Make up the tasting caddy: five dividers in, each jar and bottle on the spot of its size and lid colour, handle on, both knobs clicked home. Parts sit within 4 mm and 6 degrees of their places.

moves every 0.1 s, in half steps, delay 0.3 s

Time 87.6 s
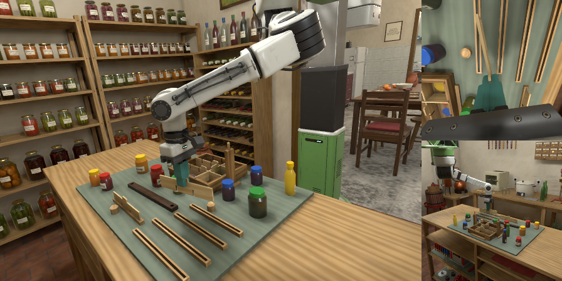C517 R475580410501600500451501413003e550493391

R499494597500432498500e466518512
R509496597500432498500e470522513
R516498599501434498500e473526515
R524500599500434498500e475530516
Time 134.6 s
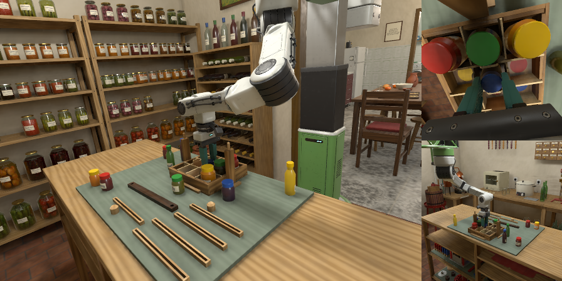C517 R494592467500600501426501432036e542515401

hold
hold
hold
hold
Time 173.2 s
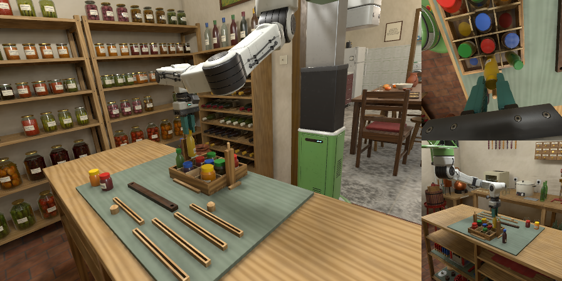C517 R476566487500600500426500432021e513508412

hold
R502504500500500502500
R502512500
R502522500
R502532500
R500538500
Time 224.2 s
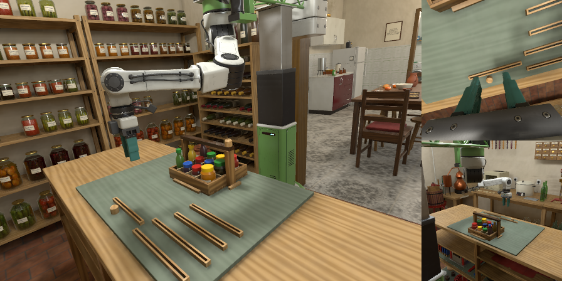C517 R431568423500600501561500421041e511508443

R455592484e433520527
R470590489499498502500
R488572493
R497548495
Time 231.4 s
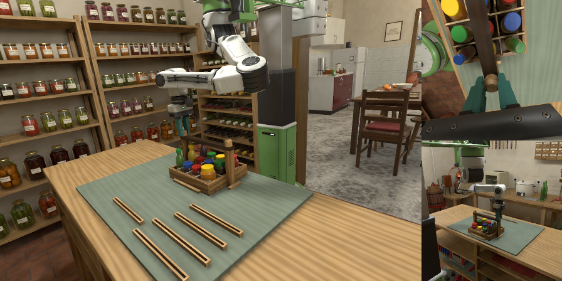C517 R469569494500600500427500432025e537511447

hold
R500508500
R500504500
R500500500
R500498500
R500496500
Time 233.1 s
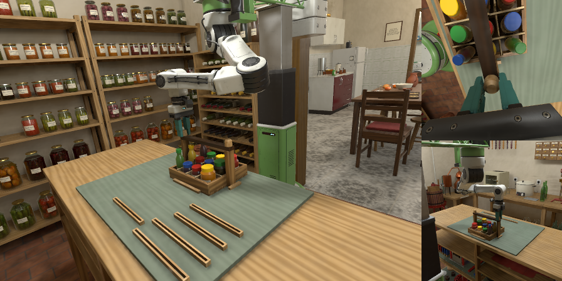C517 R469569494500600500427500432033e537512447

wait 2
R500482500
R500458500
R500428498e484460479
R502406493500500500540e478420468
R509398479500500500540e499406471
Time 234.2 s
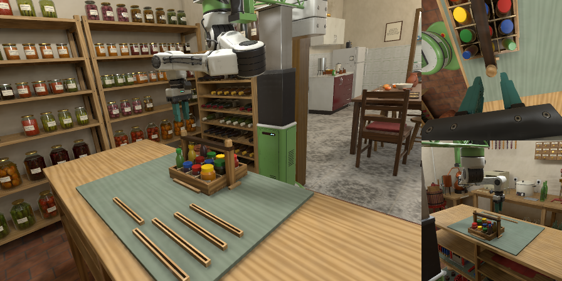C517 R470547491500600500426500432033e537493440

R541468401500500500540e596492536
R543482399500500500538
R543492399
R540506403
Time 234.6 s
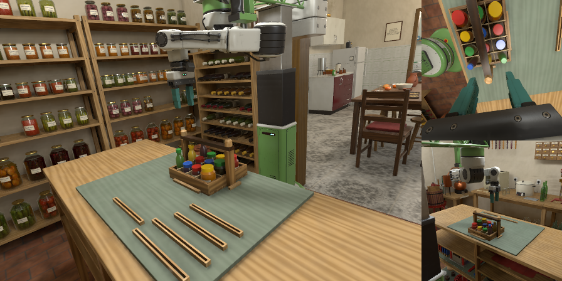C517 R477535474500600500426500432061e556487446

R534518415
R523526443
R512528472
R504520491
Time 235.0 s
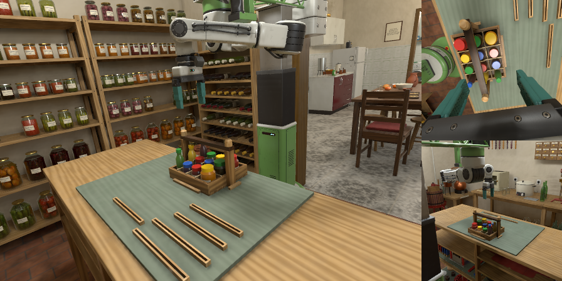C517 R486534453500600501426500432094e569487453

hold
hold
hold
hold
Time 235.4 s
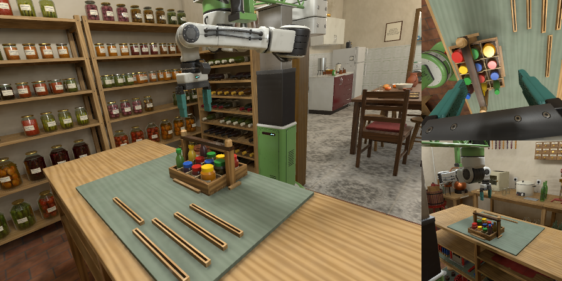C517 R489539447500600500426500432094e570490454

hold
hold
hold
hold
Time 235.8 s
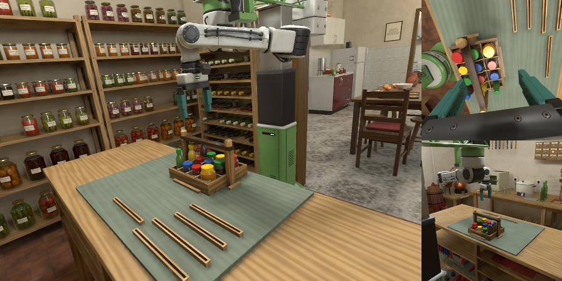C517 R489539447500600500426500432094e570490454

hold
hold
hold
hold
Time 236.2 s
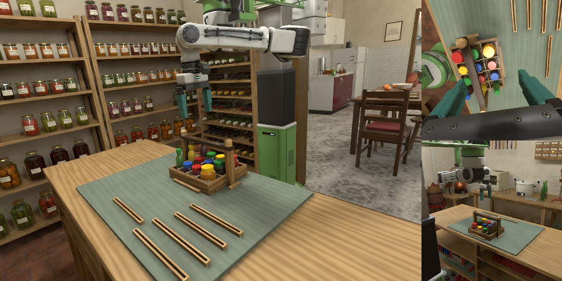C517 R489539447500600500426500432094e570490454

done
